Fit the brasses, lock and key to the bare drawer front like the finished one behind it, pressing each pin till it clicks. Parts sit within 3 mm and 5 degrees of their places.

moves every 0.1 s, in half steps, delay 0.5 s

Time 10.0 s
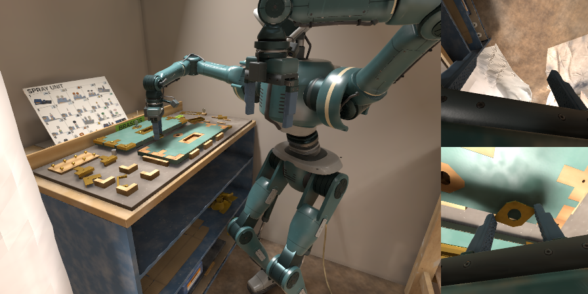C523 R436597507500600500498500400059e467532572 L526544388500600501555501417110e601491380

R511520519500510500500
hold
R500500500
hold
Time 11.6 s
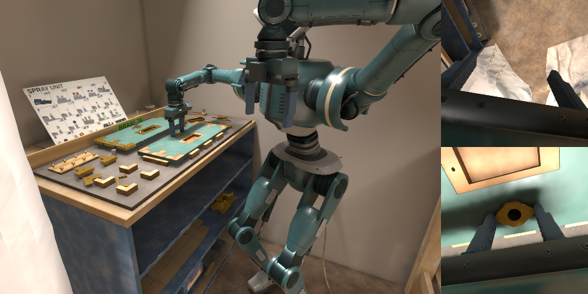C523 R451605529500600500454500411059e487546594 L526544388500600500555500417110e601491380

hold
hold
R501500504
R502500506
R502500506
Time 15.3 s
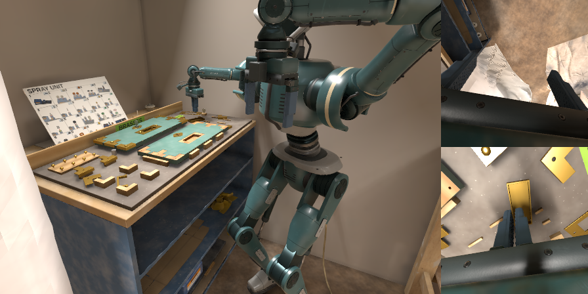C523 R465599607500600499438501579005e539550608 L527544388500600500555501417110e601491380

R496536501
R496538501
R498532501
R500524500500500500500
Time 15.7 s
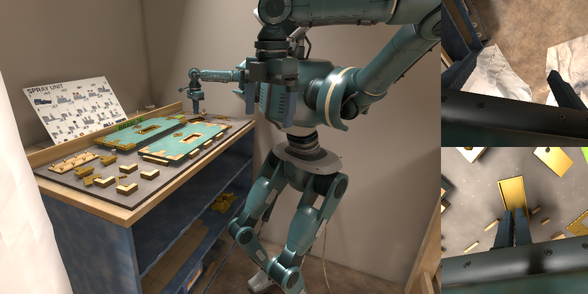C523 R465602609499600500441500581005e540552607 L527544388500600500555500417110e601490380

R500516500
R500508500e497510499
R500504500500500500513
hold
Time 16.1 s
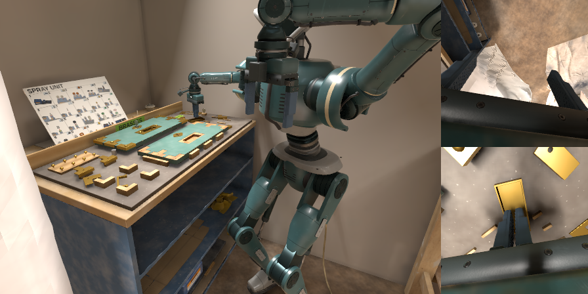C523 R465608609500600500442500582005e540552607 L526544388500600500555500417110e601490380

hold
hold
hold
hold
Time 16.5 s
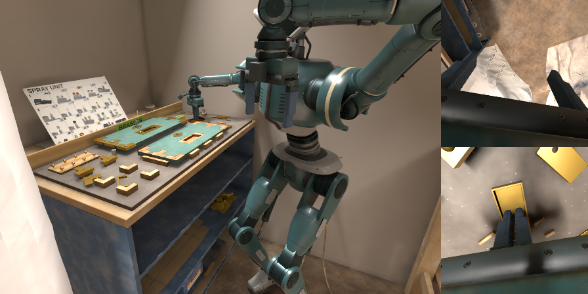C523 R465612609500600500442500582005e539553607 L526544388500600500555501417110e601490380

R500474496
R501448485500496500500
R502436454500492500500
R503440422500488500500e492496501
R503456399500484500500
R503474390500482500500
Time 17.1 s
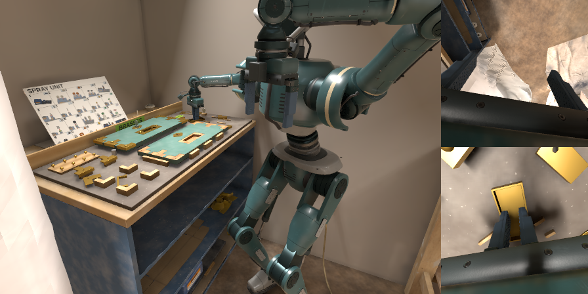C523 R465612609500600500442500582015e539554607 L526544388500600500555500417110e601490380

R504488385499482498500e465496503
R506496385497482499500e458504501
R505500383497482499500e447498501
R503500383498480501500e432494496
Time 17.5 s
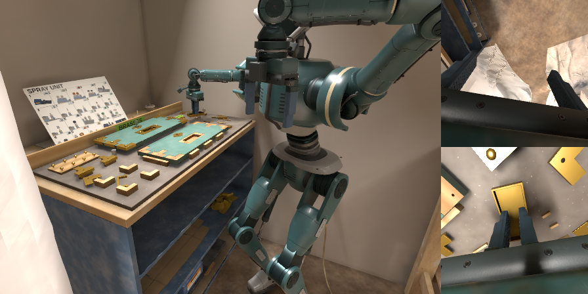C523 R465600600500600500438500579015e539551608 L527544388500600500555500417110e601490380

R504500385500480500500e423494495
R504500385500482500500e410490487
R506500385499482498500e398490478
R503498383497482499500
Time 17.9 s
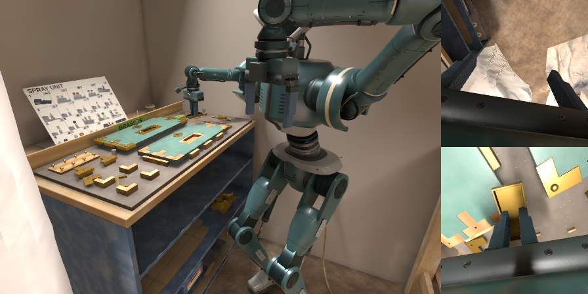C523 R466597576500600501428500569015e533551608 L526544388500600500555500417110e601491380

R505502383498484501500
R505506389498486501500
R503520418498488501500
R501534451
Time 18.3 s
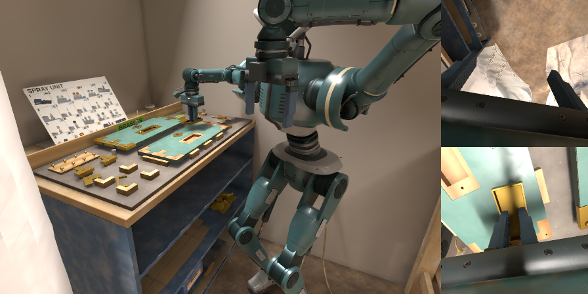C523 R467597551500600501419500559015e516549606 L526544388500600500555500417110e601490380

R500526478499498498500
hold
hold
hold
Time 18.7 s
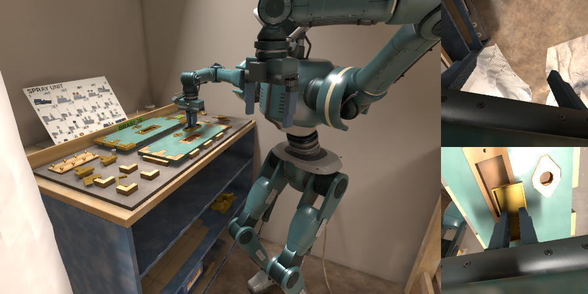C523 R468597527500600500412500548015e492545597 L526544388500600500555500417110e601490380

hold
hold
R498498501
hold
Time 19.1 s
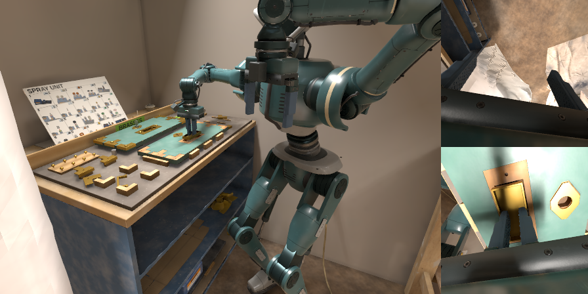C523 R468602520501600500411501546015e485545592 L526544388500600500555500417110e601490380

hold
hold
R499504503501498502500
R499510503
R501510502500498500500
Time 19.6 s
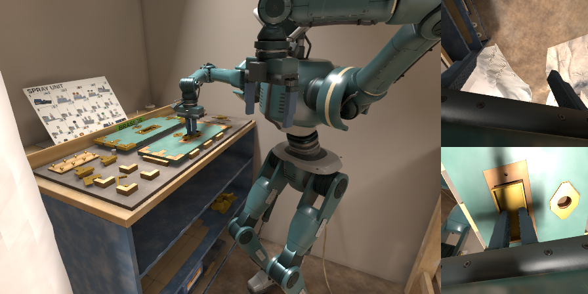C523 R468602520501600500411501546015e485545593 L526544388500600500555500417110e601490380

R500508500
R500508500
R500508500
R500508500
hold
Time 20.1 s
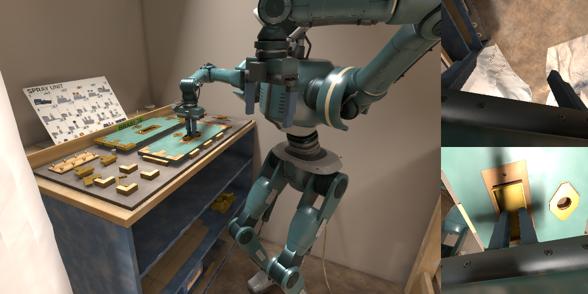C523 R468603520500600500411500545015e485545593 L526544388500600500555500417110e601490380

R500506500
hold
hold
R500502500
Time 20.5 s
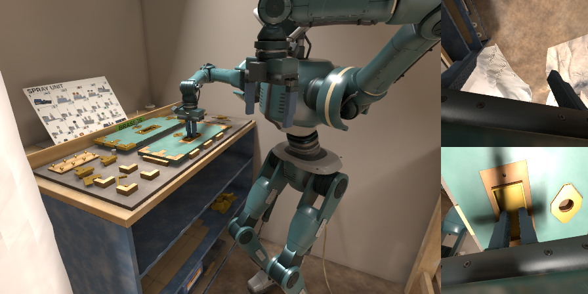C523 R467605520500600500410500545015e485545593 L527544388500600500555501417110e601490380

R502498499
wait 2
R500502500
R500506500
hold
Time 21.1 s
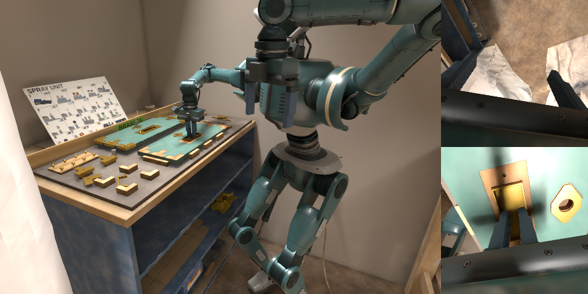C523 R467605520500600501410500545015e485545593 L526544388500600500555500417110e601490380

hold
R500500500500500500500
hold
R500500500
R500502500
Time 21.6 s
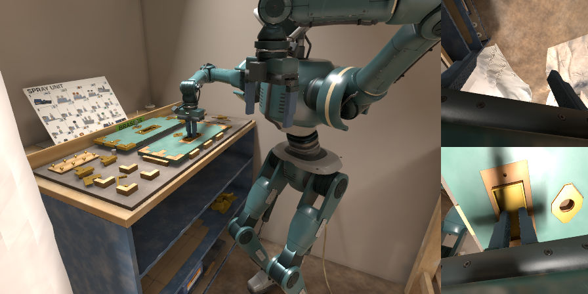C523 R468605520500600500410500544015e485545593 L527544388500600500555501417110e601490380

R500506500
R500508500
R500506500
R500504500
hold
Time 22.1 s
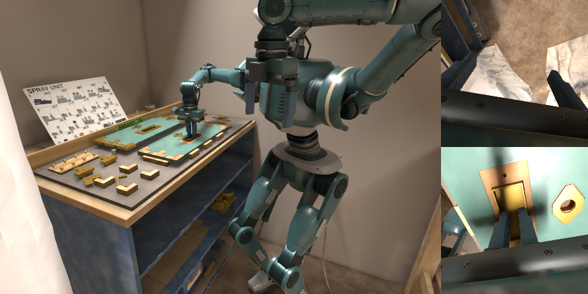C523 R468605520500600500410500545015e485545593 L526544388500600500555500417110e601490380

hold
R500500500500500500492
R500500500500500500492
R500498500500500500493
